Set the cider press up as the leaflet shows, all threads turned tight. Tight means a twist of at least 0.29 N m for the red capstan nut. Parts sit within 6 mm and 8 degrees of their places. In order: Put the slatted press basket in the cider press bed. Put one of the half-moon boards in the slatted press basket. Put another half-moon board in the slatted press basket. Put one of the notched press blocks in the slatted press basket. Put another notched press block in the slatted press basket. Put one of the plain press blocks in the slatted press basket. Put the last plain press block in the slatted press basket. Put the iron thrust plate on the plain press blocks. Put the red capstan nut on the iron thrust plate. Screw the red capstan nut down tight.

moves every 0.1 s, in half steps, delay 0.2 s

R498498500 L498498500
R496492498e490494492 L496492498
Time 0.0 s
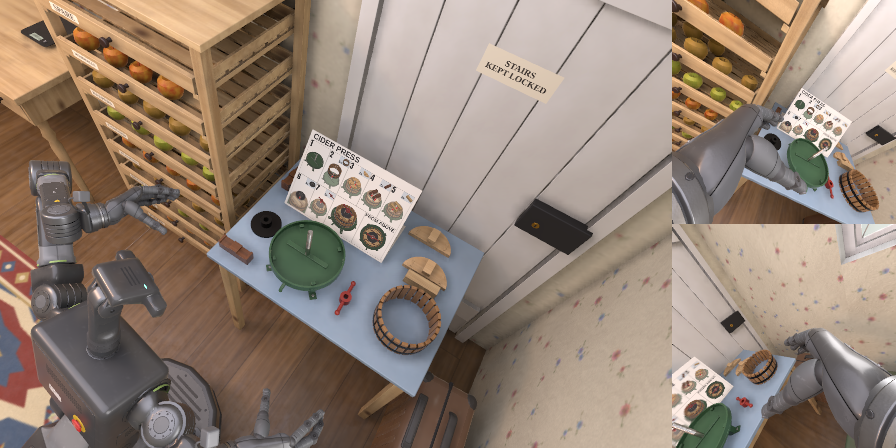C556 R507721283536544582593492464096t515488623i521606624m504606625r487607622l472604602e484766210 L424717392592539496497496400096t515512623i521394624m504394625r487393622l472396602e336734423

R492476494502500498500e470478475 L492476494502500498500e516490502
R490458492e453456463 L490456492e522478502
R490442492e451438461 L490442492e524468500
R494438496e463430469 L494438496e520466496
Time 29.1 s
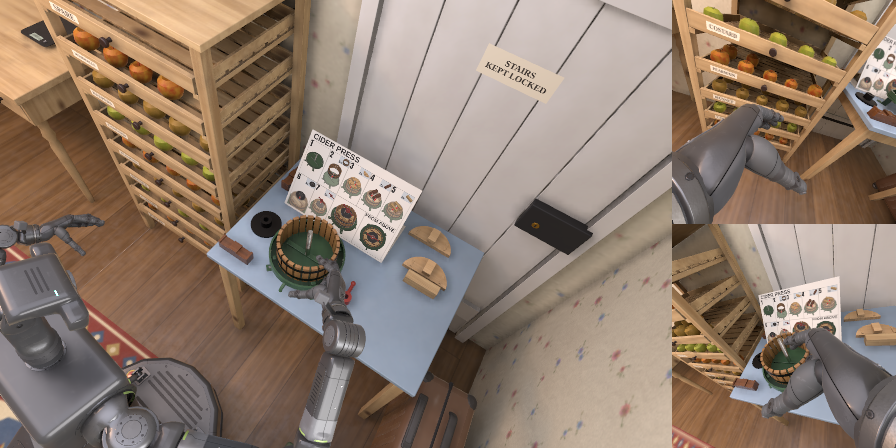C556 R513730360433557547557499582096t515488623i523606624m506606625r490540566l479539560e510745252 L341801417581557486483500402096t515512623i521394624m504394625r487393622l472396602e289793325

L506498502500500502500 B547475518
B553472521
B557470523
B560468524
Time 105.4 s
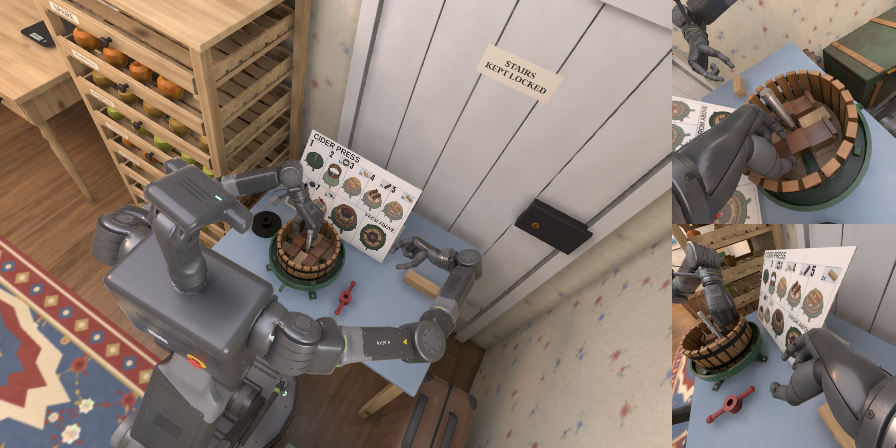C556 R584770398425564485480500598025t515519624i515574626m506544574r490540566l479539559e581732321 L510778417486598485416496555020t515478624i515431626m507455562r490457556l478459551e425749427

Lt500504500i500495500m500501504r500501504l500500502
Lt500503500i500496500m500502507l500501503
Lt500501500m500501508r500502507l501502506
R504498496500504498500t500498501i500502500 L498492498m500501507l500501504
R522502490502514492500 L496472498m500500505r500500503l500500503
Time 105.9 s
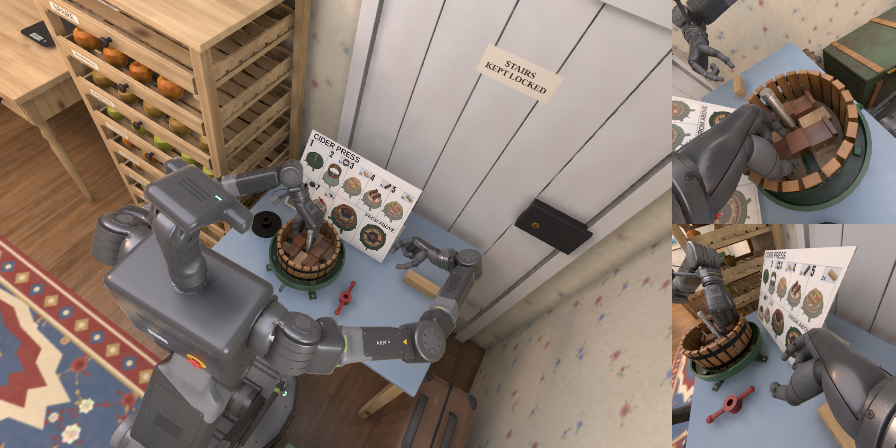C556 R584770398425564485480500598025t515519624i515574626m506544574r490540566l479539559e581732321 L510778417486598485416496555025t515481624i515426626m507457567r490458559l478459553e425749427

R544510483502530484500t500497500i500503500e513486444 L498450498r500500502l500500503
R566522475502544476500 L498436500r500500502l500500502
R577532471501554470500t500497500i500503500 L498434498
R583542470499558468500 L496436500498498500500r500500502l501500501
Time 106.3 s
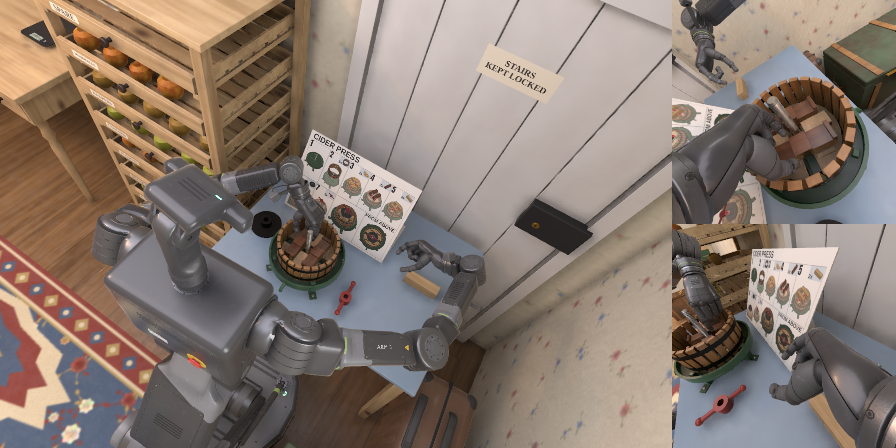C556 R590771396428569494492500600028t515517625i515577626m506544574r490540566l479539559e582731316 L510772417486598485416496555025t515481624i515426626m507457573r490459564l478460558e425747428

R583544472495560468500t500497500i500503500 L490442506496486502500r500501501
R581542474491558468500 L476456518490464504500m500500501
R568532479491550472500 L461472527486442506500
R554518485492538478500 L453484533482428504500
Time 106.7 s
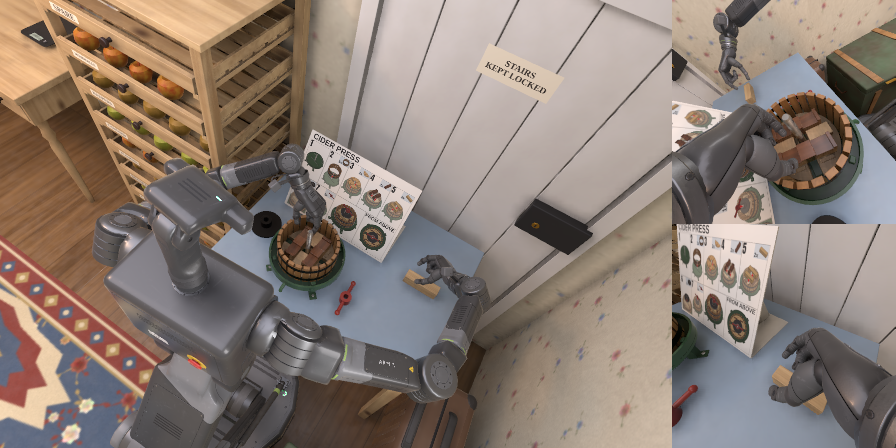C556 R607780391446582517530501595033t515514625i515580626m506544574r490540566l479539559e583728299 L510761417486597482413496550025t515481624i515425626m507457574r490460566l479461559e427743431

R536508489494526486500 L449488535480424502500
R518500494498514492500 L447492535480424500500
L447494535480424498500
L447498533480424496500
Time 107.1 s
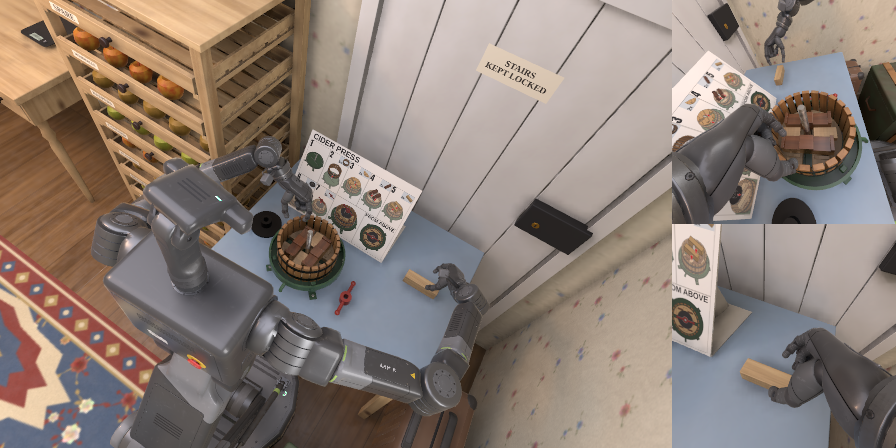C556 R617785389462589523552500586034t515513624i515580626m506544574r490540566l479539559e583725293 L502758423496594466400498506025t515481624i515425626m507457574r490460566l479460559e413746431

R498498498 L445500533480424494500
L443500533480424492500
L443500531482424488500
L445500531484422486500
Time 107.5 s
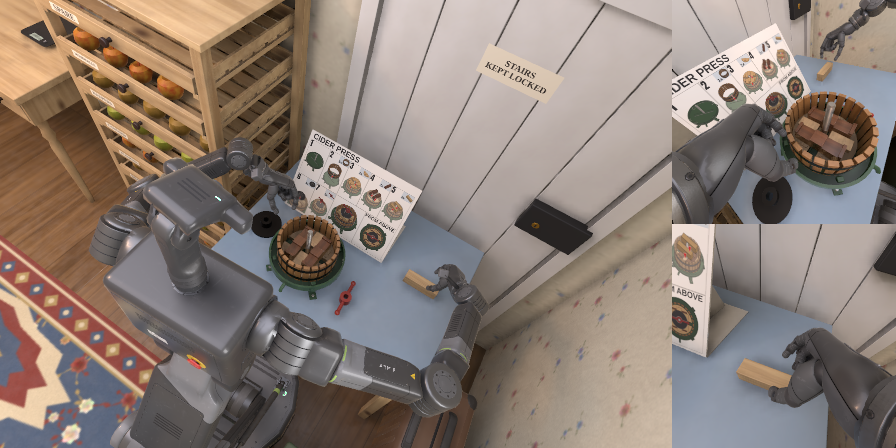C556 R618785388463590524553500585034t515513624i515580626m506544574r490540566l479539559e583724293 L493757430519589458410498457025t515481624i515425626m507457574r490460566l479460559e395750428

L445502529488424486500
L445502527488424484500e445532443
L445504527490424482500e459538435
L448504525492424480500
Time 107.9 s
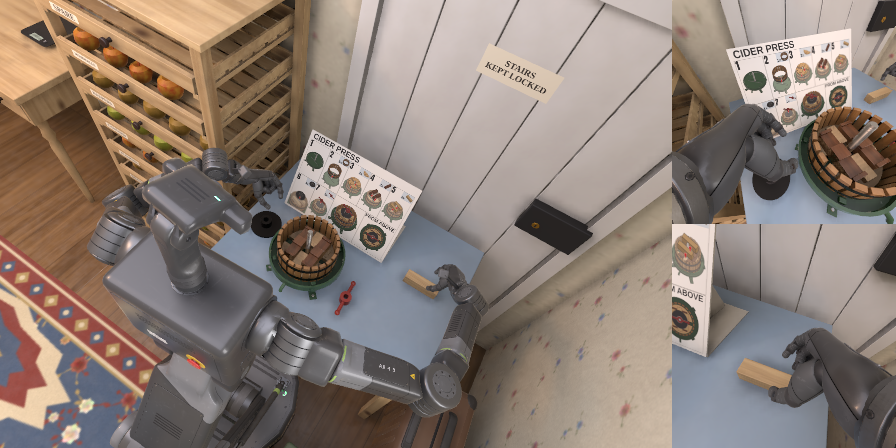C556 R618785388463590524553500585034t515513624i515580626m506544574r490540566l479539559e583724293 L484757436546582467443499418025t515481624i515425626m507457574r490460566l479460559e380754419

L452504525496424480500
L454504523498426482500
L458504521500432484500
L466502517500446486500
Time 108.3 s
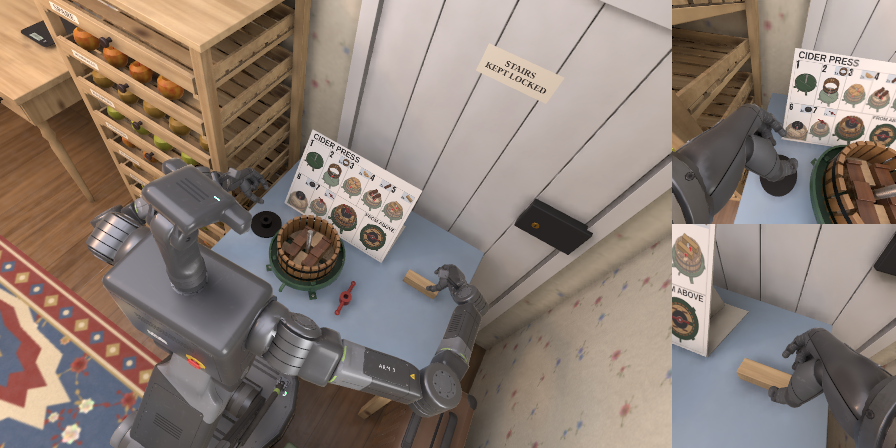C556 R618785388463590524553500585034t515513624i515580626m506544574r490540566l479539559e583724293 L475758442568573493489500401025t515481624i515425626m507457574r490460566l479460559e373762406

L476502512500462490500
L488502508500480496500
hold
hold
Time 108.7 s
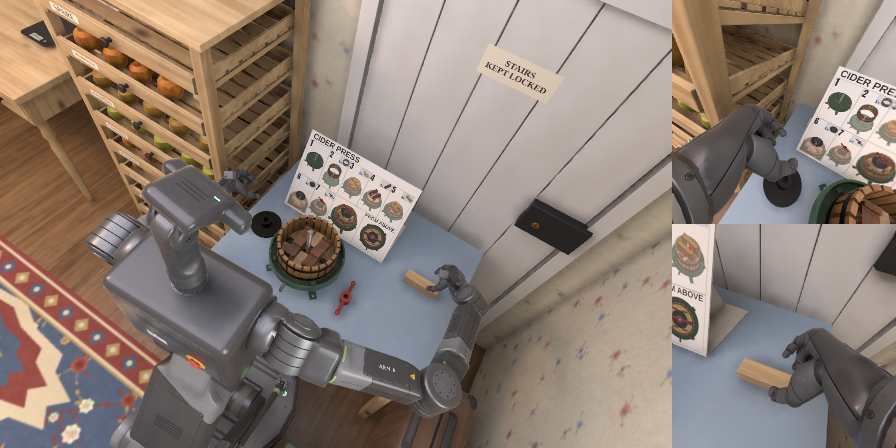C556 R618785388463590524553500585034t515513624i515580626m506544574r490540566l479539559e583724293 L469758446572567516522500403025t515481624i515425626m507457574r490460566l479460559e377770396

hold
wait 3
R498500502 L500502502
hold
hold
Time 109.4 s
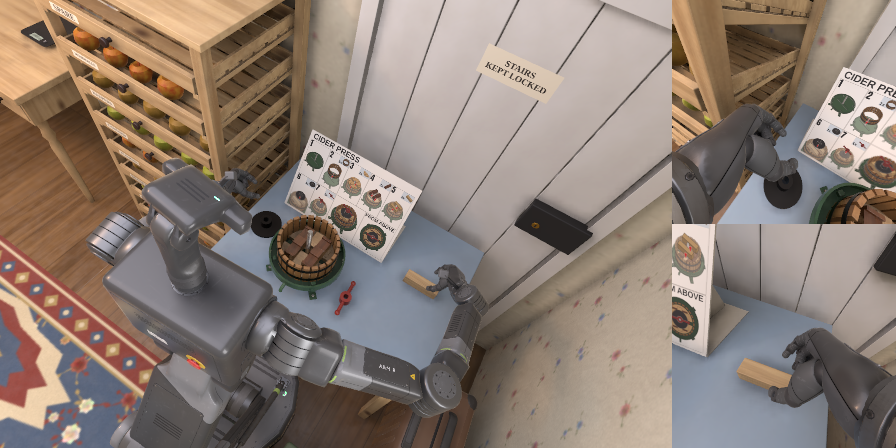C556 R618785388463590524553500585034t515513624i515580626m506544574r490540566l479539559e583724293 L469758446572567517524500403025t515481624i515425626m507457574r490460566l479460559e378771396

hold
R500514500t501501500i500499500
R500532500498502500500t501504500i500497500
R500548500
R500548500t500510499i500491499m500500497r500500498l500500499
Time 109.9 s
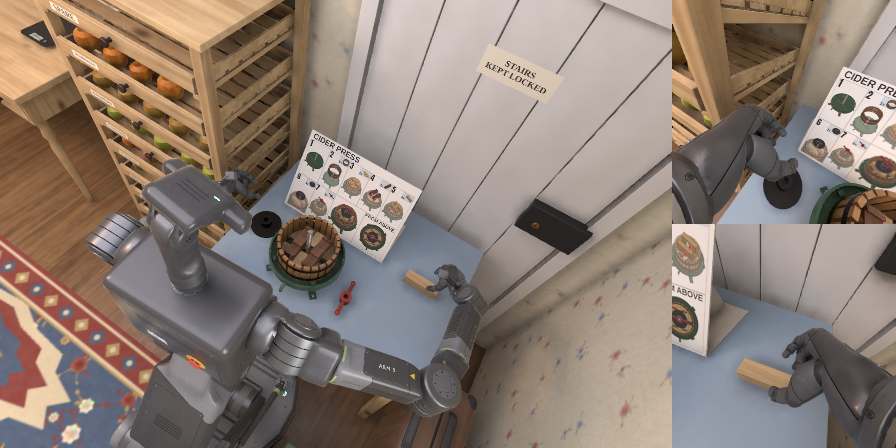C556 R618786388463590524553499585034t515513624i515580626m506544574r490540566l479539559e583725293 L469758446572567517523500403025t515481624i515425626m507457574r490460566l479460559e378771396

R500542502t500501500i500498500m500500499r499500500l500500501
R498530500t500508499i501491499m500500499r500500499l500500499
R498516500t500497500i500503500m500500502r500500501l501500501
hold
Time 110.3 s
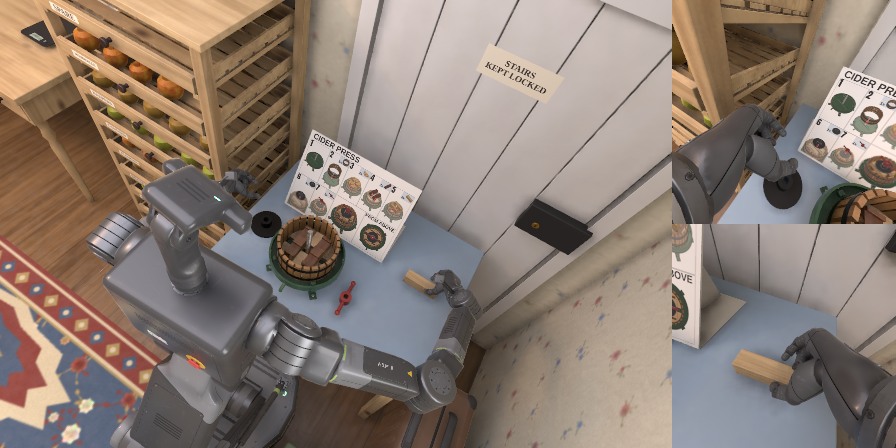C556 R618795388463590523553500585023t515520624i515574625m506544573r490540565l478539559e582729295 L469758446572568517523500403025t515481624i515425626m507457574r490460566l479460559e378771396

Rm500500501
Rt500502500i500497500
Rt500505500
Ri500496500
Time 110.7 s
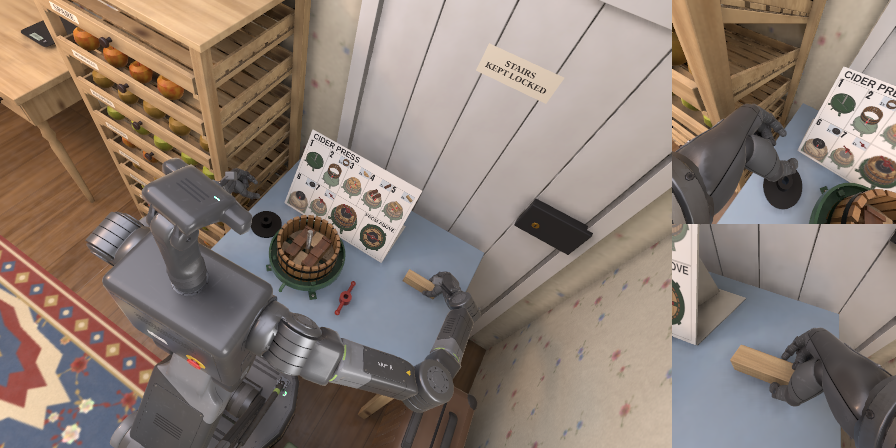C556 R618797388463590523553500585027t515518624i515576625m506544574r490540566l479539560e581731296 L469758446572567517523500403025t515481624i515425626m507457574r490460566l479460559e378771396

Rt500504500i500496500
Rt500503500
Rt500503500i500496500
Rt500499500i499500500
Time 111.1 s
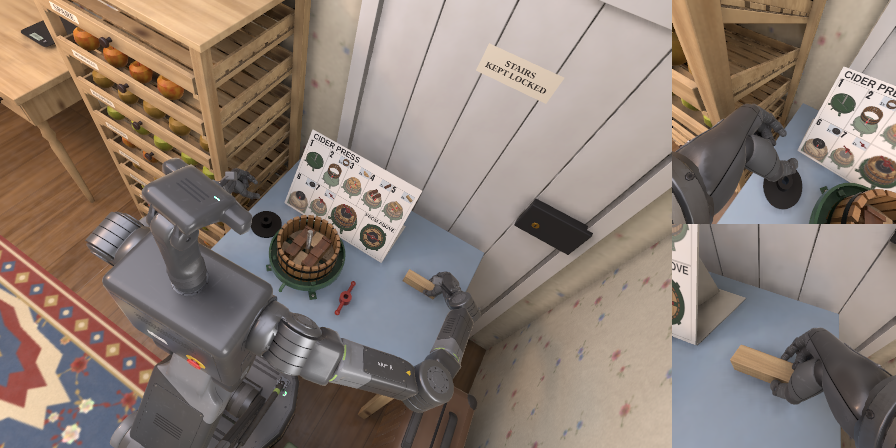C556 R618797388463590523553500585019t515523624i516571625m506544574r490540566l479539560e581731296 L469758446572568517523500403025t515481624i515425626m507457574r490460566l479460559e378771396

Rt500507499i500493499m500500499r500500499l500500499
Rt501515496i502485496m500500497r500500497l500500497
Rt502520495i503480494
Rm500500497r500500497
Rt502520495i503480494m500500497r500500497l501500498
Ri502480494m500500497l501501498
Rm500500497r500500497l501501498
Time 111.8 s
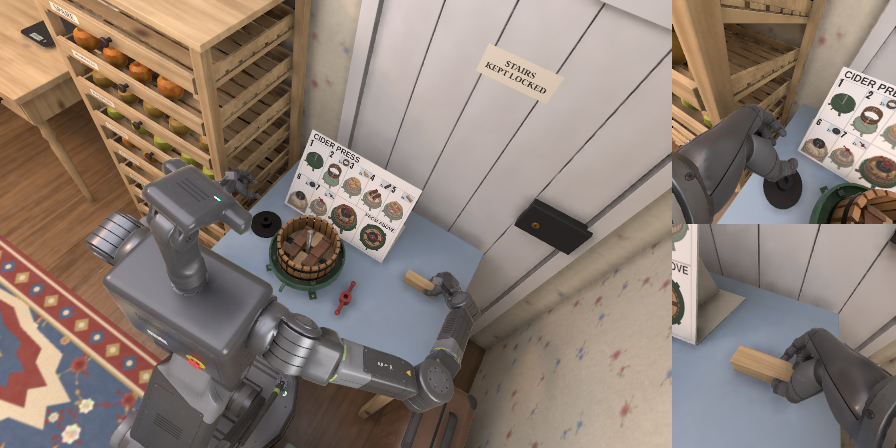C556 R618797388463590523553500585016t515525624i516568625m506544571r490540563l479539557e581731296 L469758446572568517523500403025t515481624i515425626m507457574r490460566l479460559e378771396

Rt502520494m500500497r500500497l500500498
hold
R498486502m500500497r500501497l500500498
R498466502e506476492
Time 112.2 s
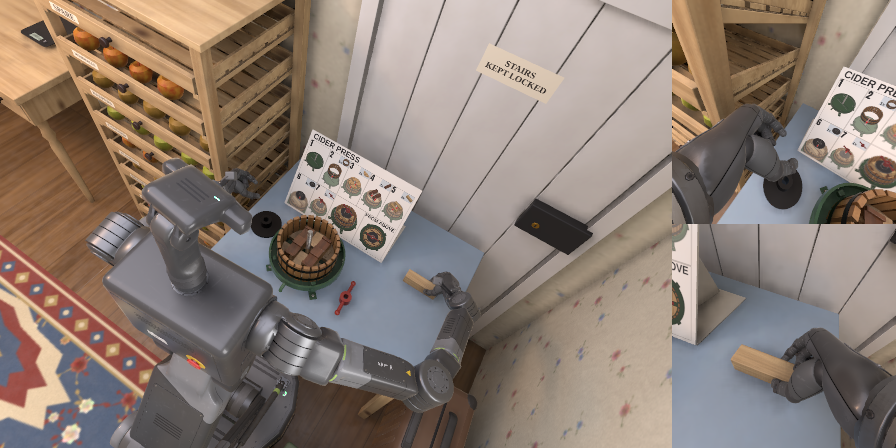C556 R618797388463590523553500585016t515525624i515568625m506544567r490540560l479540554e581731296 L469758446572567517523500403025t515481624i515425626m507457574r490460566l479460559e378771396

R494442502
R484428504502500498500m500501498r499501499l500501499
R462418507504500498500
R436408515506500498500
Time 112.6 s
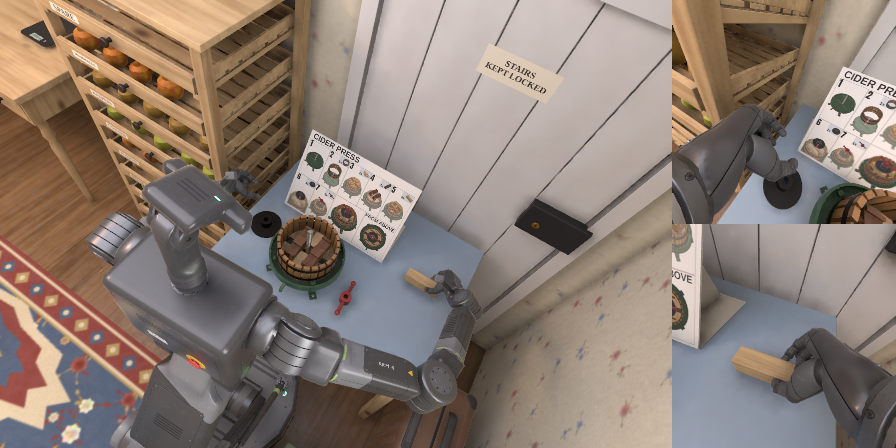C556 R618792388463590523553500585016t515525624i515569625m507544565r490541558l479540552e582727295 L469758446572567517523500403025t515481624i515425626m507457574r490460566l479460559e378771396

R414404520506500496500r500501499l500501499
R398412524506500496500
R388424524506500498500
R381432528506500498500
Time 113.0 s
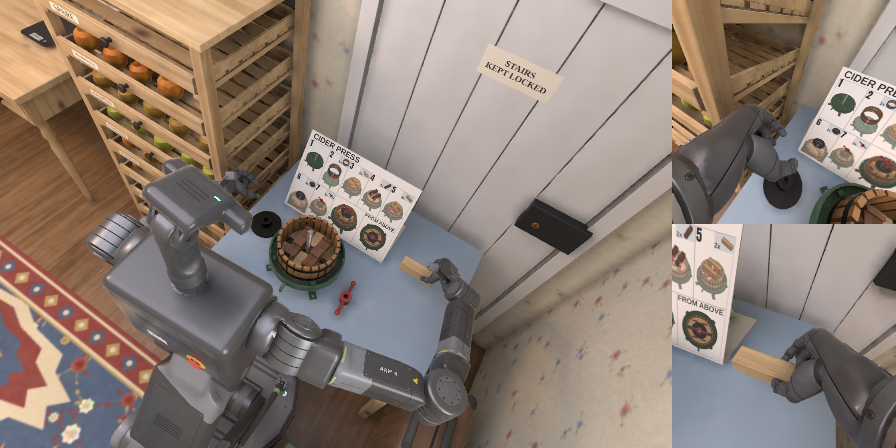C556 R608776391465590526553496584016t515525624i515569625m507545563r490542557l478541552e583718287 L469758446572567517523500403025t515481624i515425626m507457574r490460566l479460559e378771395

R379438528506500498500
R375442530508500496500
R373452530
R371458531506500498500
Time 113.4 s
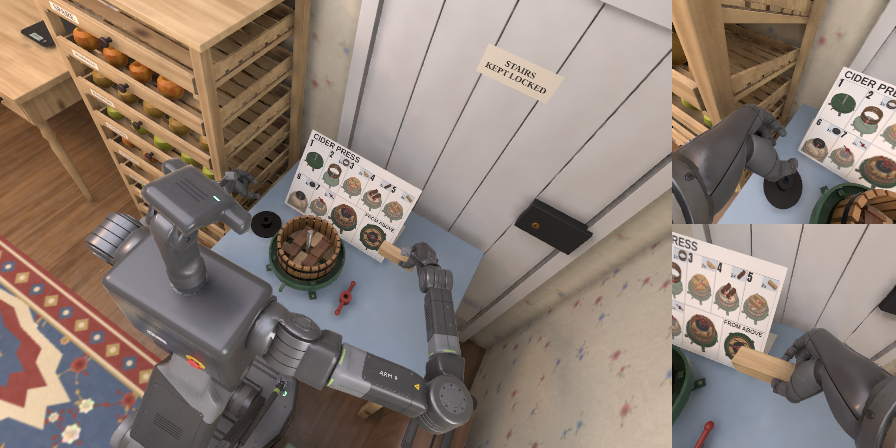C556 R586763396467590529553492584016t515525624i515569625m507545563r490542556l478542551e583713284 L469758446572568517523500403025t515481624i515425626m507457574r490460566l479460559e378771396

R371464531506500498500
R367468531508500496500e505544564
R367478531508500496500e500556582
R367486531506500496500e494566600
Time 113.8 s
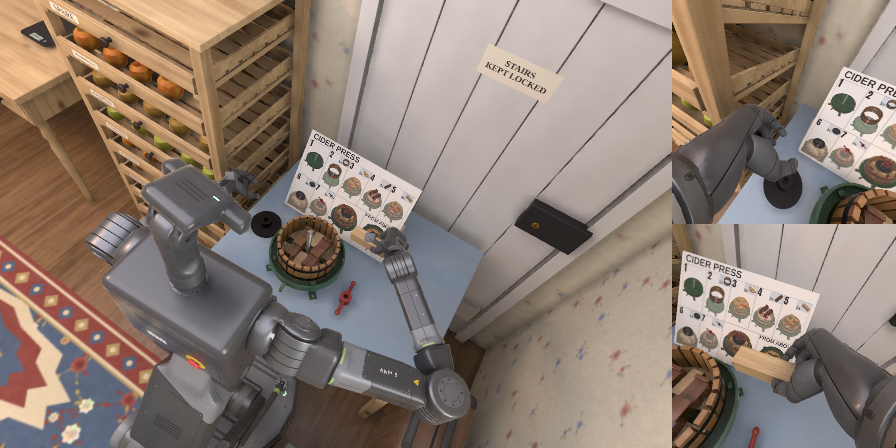C556 R562754402469589533553487584016t515525624i515569625m507545563r490542556l478542551e583717289 L469758446572567517523500403025t515481624i515425626m507457574r490460566l479460559e378771396

R373498530506500498500e484572606
R385510528506500498500e474570602
R410528520e471562575
R442544509502500498500t501520494r500501499e475550538
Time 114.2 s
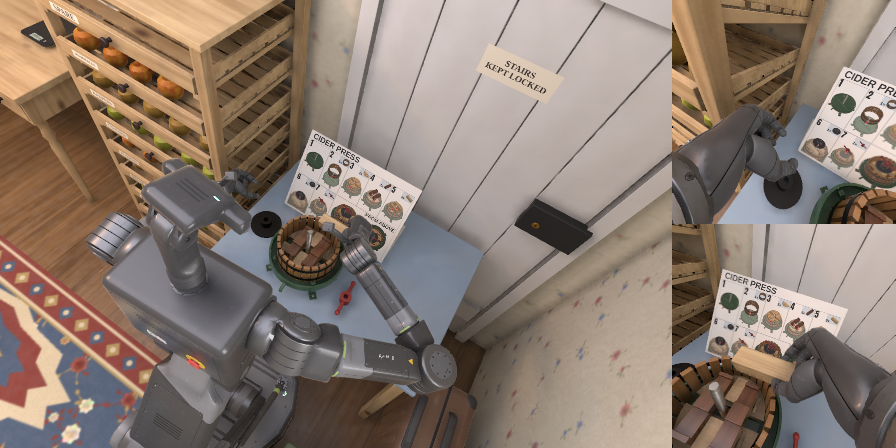C556 R537751409472588537553482583016t515525624i515569625m507545563r490542556l478542551e583729307 L469758446572568517524500403025t515481624i515425626m507457574r490460566l479460559e378771396

R472554497e482536504
R488554494e488526486
R496540494
R498522496
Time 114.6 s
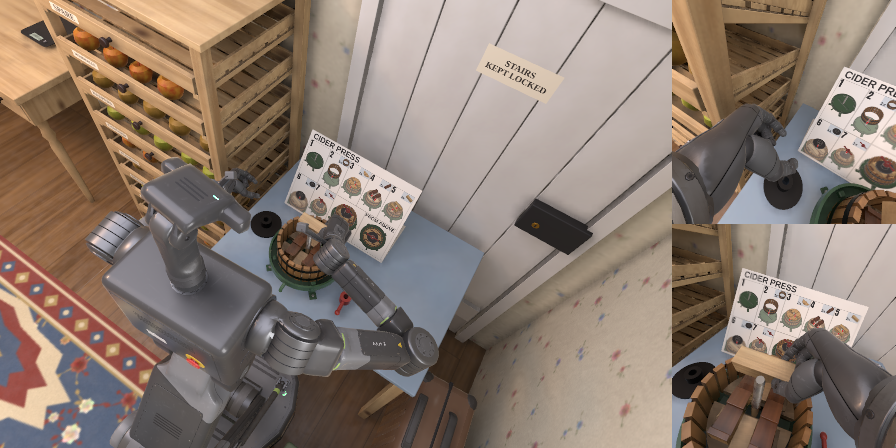C556 R524759411473588539553479582016t515526624i515569625m507545563r490543556l478542551e578739316 L469758447572567517523500403025t515481624i515425626m507457574r490460566l479460559e378771396

hold
hold
hold
hold
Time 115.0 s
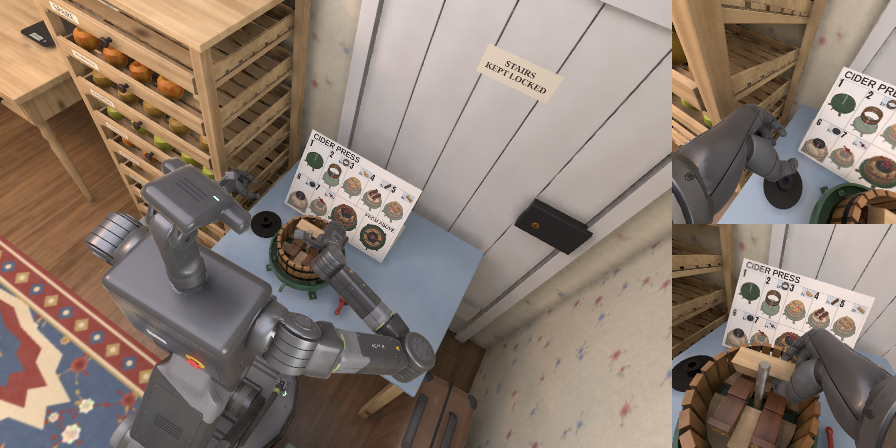C556 R523764410473588539553479582016t515526624i515569625m507545563r490543556l478542551e577741314 L469758446572567517523500403025t515481624i515425626m507457574r490460566l479460559e378771396

hold
hold
R502498500
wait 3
R502504502504500504500
R502512502506500508500
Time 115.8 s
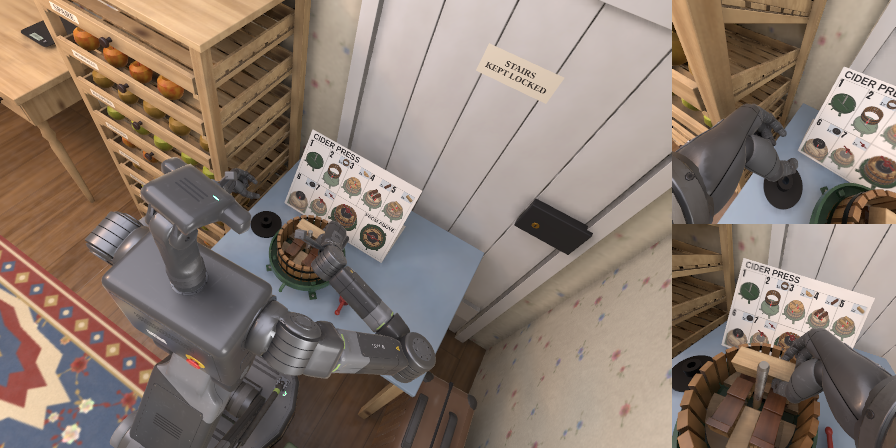C556 R524764410473588539553479582016t515526624i515569625m507545563r490543556l478542551e577741314 L469758446572567517523500403025t515481624i515425626m507457574r490460566l479460559e378771395

R502516500504500508500
R500516498
R500512500
R498510500
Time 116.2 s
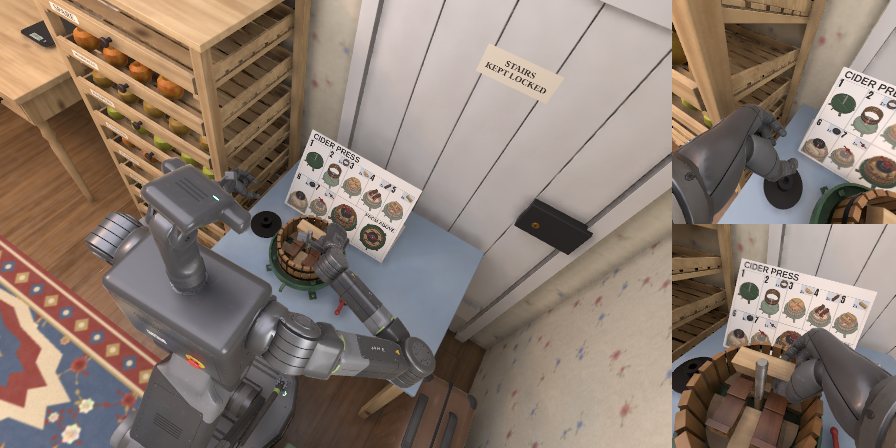C556 R524767411470586541554480582016t515526624i515569625m507545563r490543556l478542551e577742311 L469758446572567517523500403025t515481624i515425626m507457574r490460566l479460559e378771396

R496504496
R496500494
R498498496496500502500
R500498502492500506500
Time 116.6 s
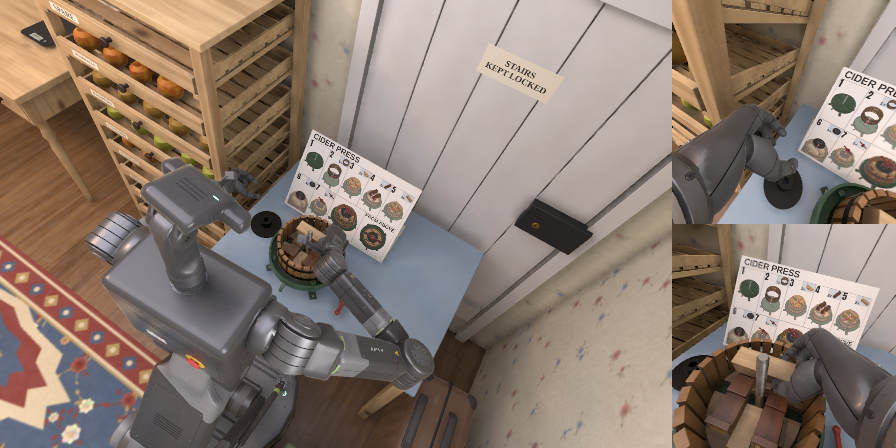C556 R524768410469586541554480582016t515526624i515569625m507545563r490543556l478542551e576743311 L469758446572567517523500403025t515481624i515425626m507457574r490460566l479460559e378771396

R504500506486500510500
R506504510480500514500
R506506510478500514500
R504504510480500512500
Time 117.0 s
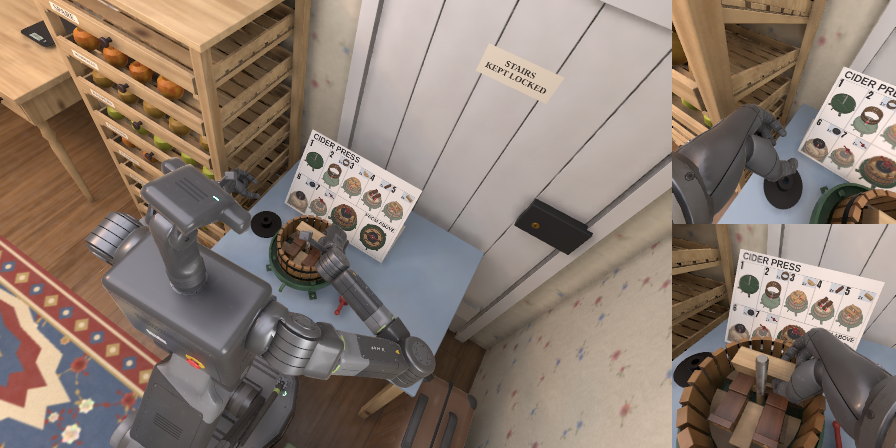C556 R524769410466587536554487583016t515526624i515569625m507545563r490543556l478542551e577742312 L469758446572567517523500403025t515481624i515425626m507457574r490460566l479460559e378771396

hold
hold
hold
hold
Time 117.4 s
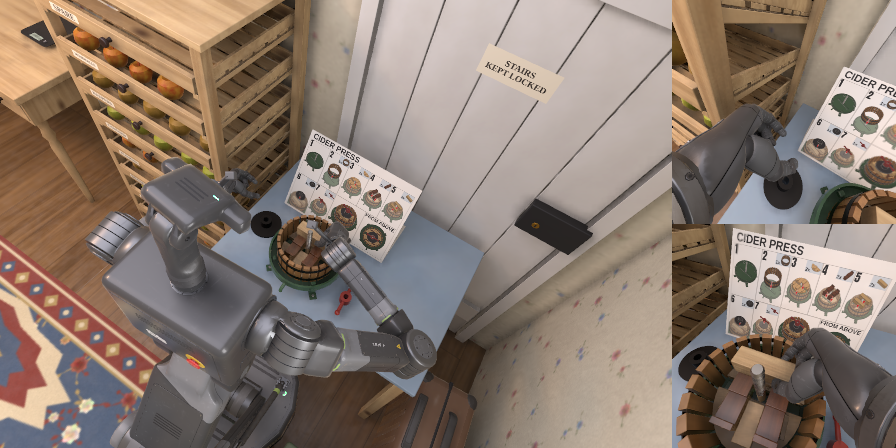C556 R524770412460588526555500584016t515526624i515569625m507545563r490543556l478542551e578740316 L469758447572567517523500403025t515481624i515425626m507457574r490460566l479460559e378771396

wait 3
R500500500
hold
hold
R500502500t501510498i502490498
Rt499500500i500499500
Rt500499500i500501500
Rt500498500i500502500
Rt500498500i500502500
R498500500t500498500i500502500
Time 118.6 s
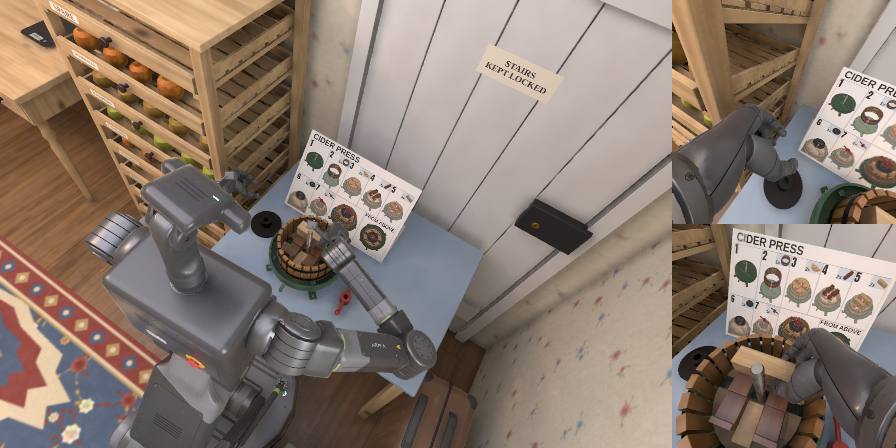C556 R524770412460588526555500584019t515524624i515570625m507545563r490543556l478542551e578740316 L469758446572567517523500403025t515481624i515425626m507457574r490460566l479460559e378771395

Rt500497500i500503500
Rt500497500m500499504r500499502l500499501
R500498500t500497500m500499507r500498506l501498505
R500492500m500498507r500498504l500498504 L506496504500502496500
R500474500i500501500m500500506r500499503l501498506 L516488516502508488500e492496506
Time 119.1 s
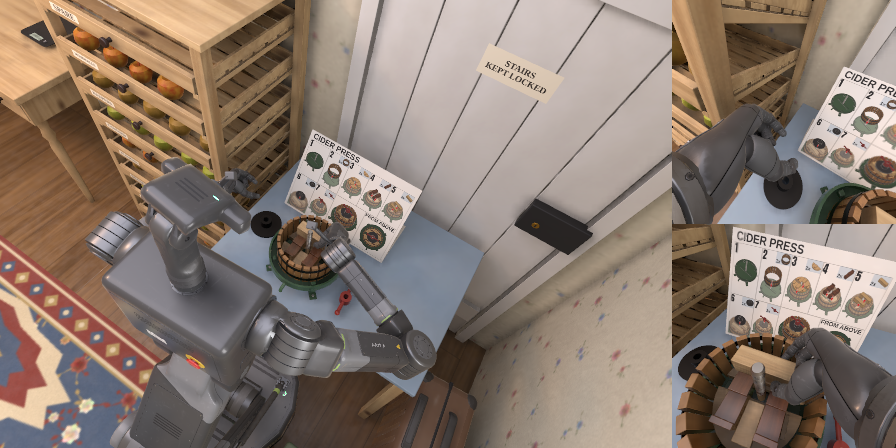C556 R524770411460588526555500584023t515521624i515574625m507544564r490543556l478542551e578740316 L469758446572567517523500403025t515481624i515425626m507457574r490460566l479460559e378771395

R500458500m500500505r500499505 L527476529506514476500e490492508
R500446502500498502500l501499504 L537464541507520466500
R500446510504496508500r500500504 L541458541507520464500
R501452532512490522500r500500502l500500501e510480496 L535462537504514476500
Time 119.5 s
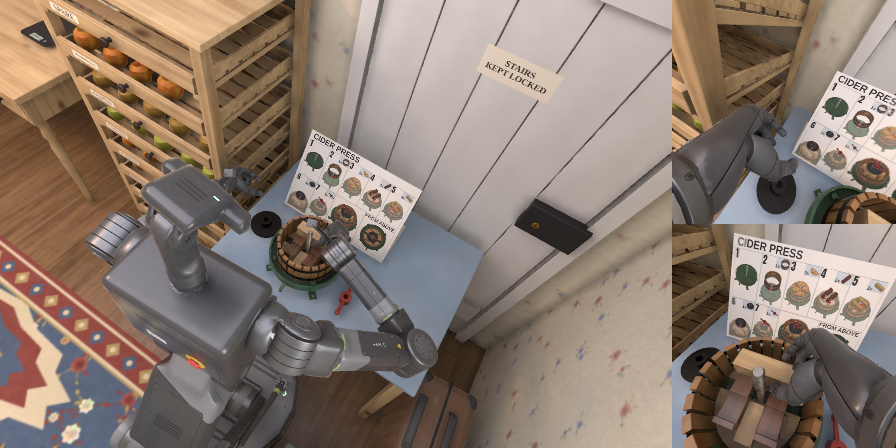C556 R524766411460588526555500584025t515519624i515575625m507543572r490540561l479539557e578739317 L472756449577562515519500402025t515481624i515425626m507457574r490460566l479460559e377770396

R505460554519484538500 L526474525
R507464570525480548500 L514486512
R507470570525482546500 L506496504
R505480560521486538500
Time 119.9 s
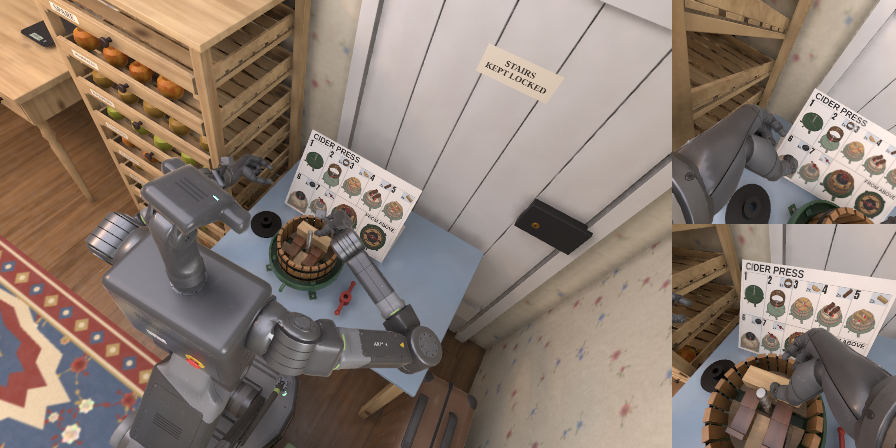C556 R524757417447580529550501587025t515519624i515575625m507543574r490540565l479539559e580735317 L480749455587548508509500400025t515481624i515425626m507457574r490460566l479460559e379769400

R503488540513490526500
R502494520508496514500
hold
hold
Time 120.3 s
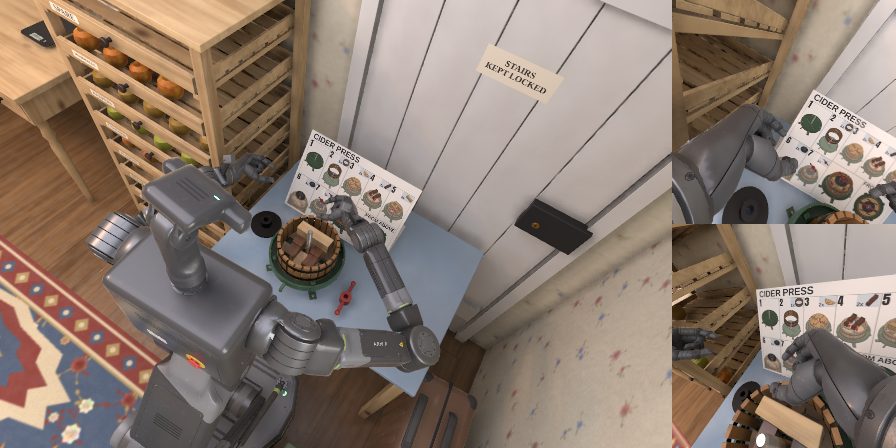C556 R524752428426560532540501592025t515519624i515575625m507543574r490540566l479539559e579737318 L480749456587548508509500400025t515481624i515425626m507457574r490460566l479460559e380769401

R498500498500500500500
hold
hold
R500498500 B500500496
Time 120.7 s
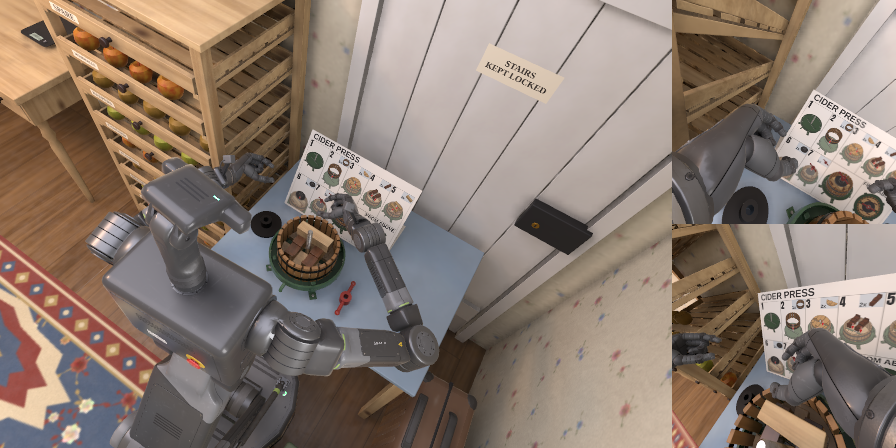C556 R524752429425557532540500592025t515519624i515575625m507543574r490540566l479539559e579738318 L480749456587548508509500400025t515481624i515425626m507457574r490460566l479460559e380769401

B500500487
R500498500 B500500476
B500500465
B500500454
B500500444
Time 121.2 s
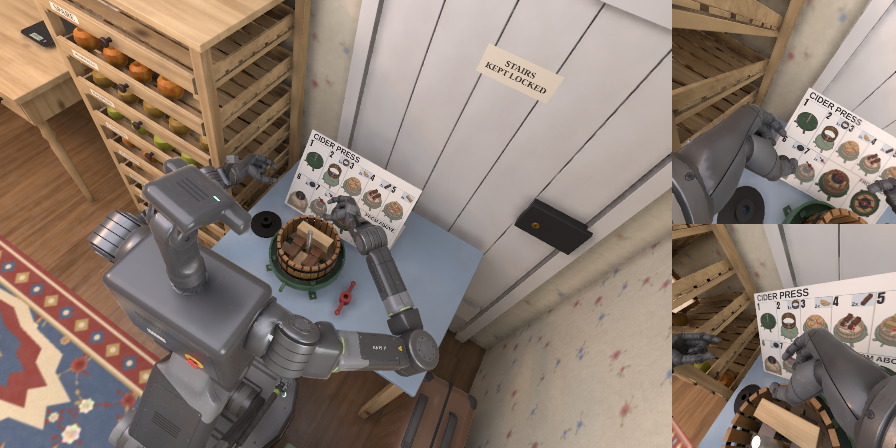C556 R528752427426557535543500590025t515519624i515575625m507543574r490540566l479539559e578738314 L484749455588548505506500400025t515481624i515425626m507457574r490460566l479460559e382769403

B500500436
B500500430
B500500425
B500500420
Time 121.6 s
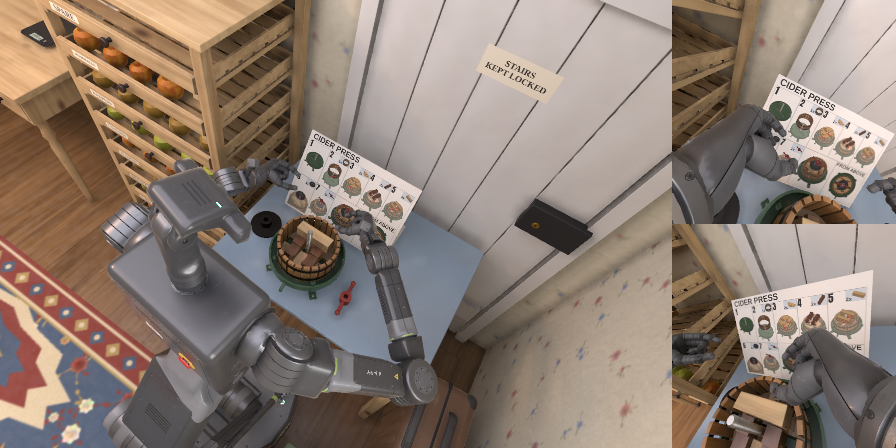C556 R541752415432557546556500583025t515519624i515575625m507543574r490540566l479539559e574738296 L503749449587548492491500400025t515481624i515425626m507457574r490460566l479460559e394769413

B500500418
B500500415
B500500418
B500500420
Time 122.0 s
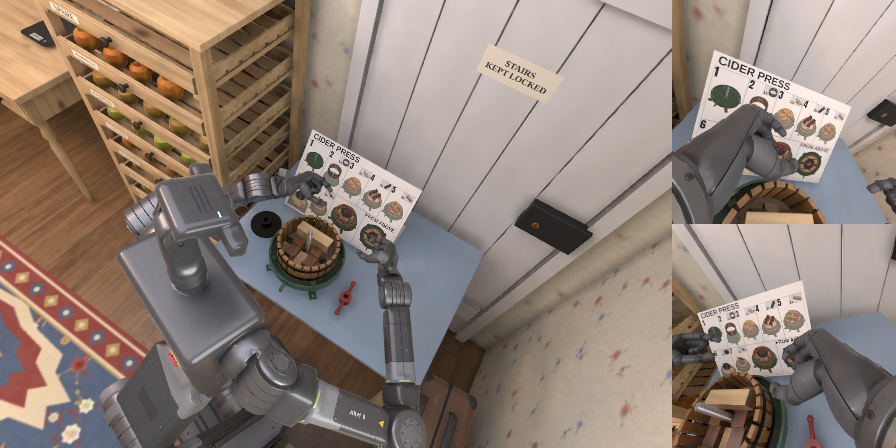C556 R558752393444557560573500568025t515519624i515575625m507543574r490540566l479539559e563738269 L528749435583548472468500405025t515481624i515425626m507457574r490460566l479460559e414769425

B500500422
B500500426
B500500434
B500500442
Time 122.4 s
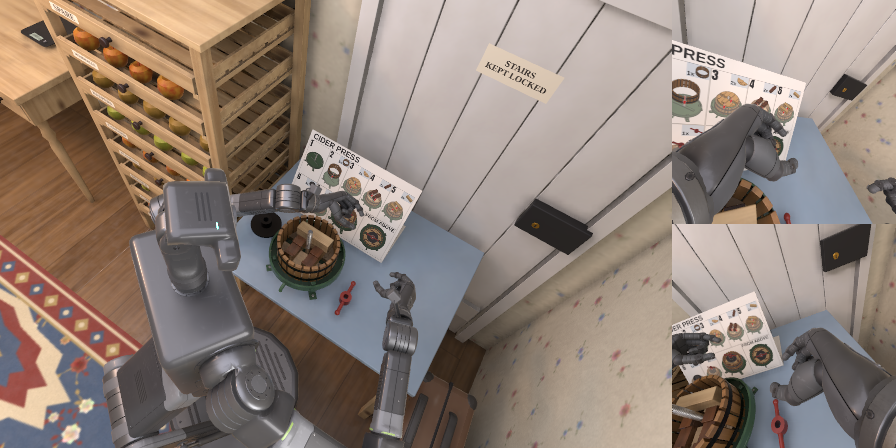C556 R570752367459557571587500549025t515519624i515575625m507543574r490540566l479539559e546738246 L551749415575548454447500415025t515481624i515425626m507457574r490460566l479460559e437769431

B500500451
B500500461
B500500470
B500500481
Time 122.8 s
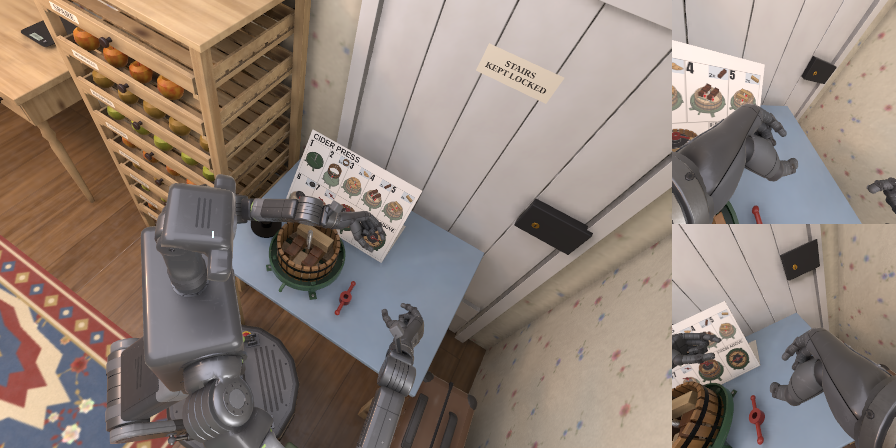C556 R574752346472557577594500534025t515519624i515575625m507543574r490540566l479539559e530738231 L563749397566548442434500425025t515481624i515425626m507457574r490460566l479460559e454769433

hold
hold
hold
hold
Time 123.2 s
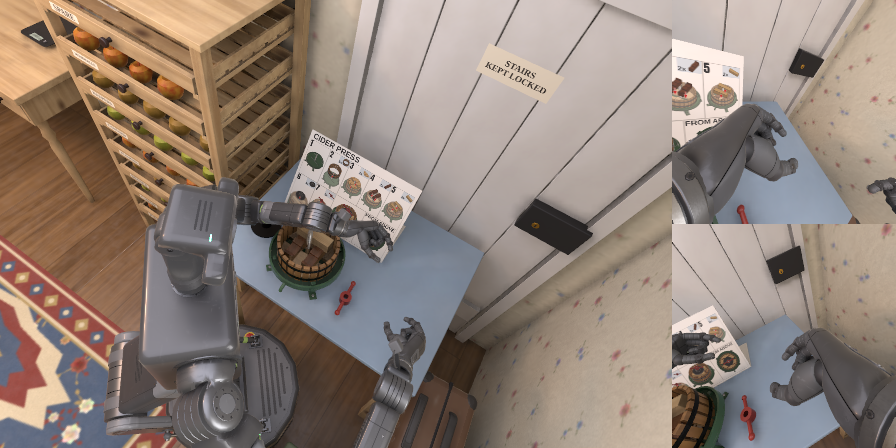C556 R575752339477557579596500528025t515519624i515575625m507543574r490540566l479539559e524738227 L567749390562548438429500429025t515481624i515425626m507457574r490460566l479460559e460769432

hold
Lt500501500i500498500m500500501
Lt500509501i502490501m499498513
Lt500520501i504478501m498488534
Lt500527499i506476500m499458547
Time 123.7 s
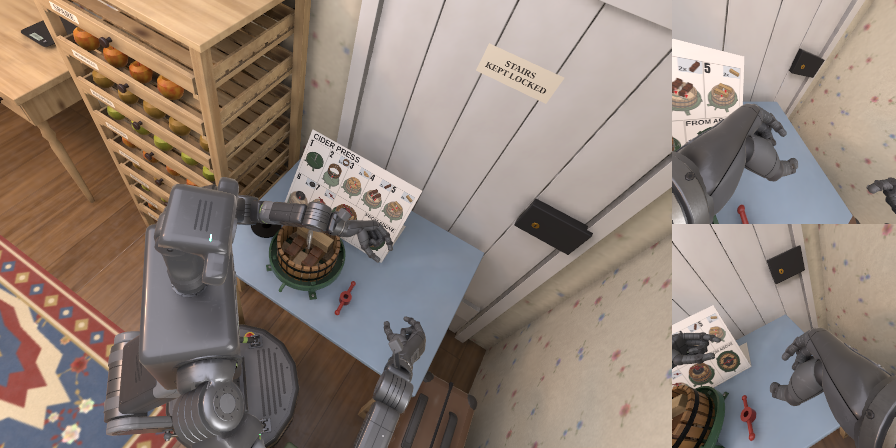C556 R575752339477557579596500528025t515519624i515575625m507543574r490540566l479539559e524738227 L567749390562548438429500429026t515481624i515424626m507457575r490460566l479460559e460769432

Lt501523498i506479498m500445537
Li505489497m502449517
hold
Lm501488499
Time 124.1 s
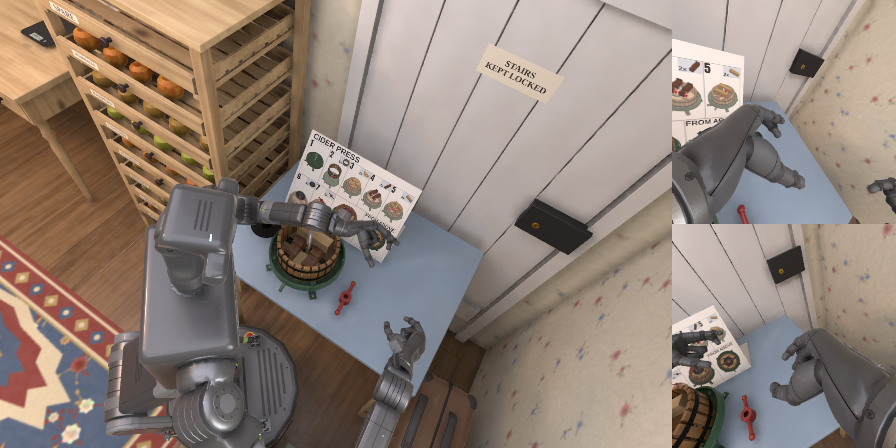C556 R575752339477557579596500528025t515519624i515575625m507543574r490540566l479539559e524738227 L567749390562548438429500429089t515509624i522397625m505413625r490460566l479460559e460769432

Lt500501500m500496500
hold
L498496502t500494501i501500500m500503500
L494488518510490492500t500488501i500505500m500509500
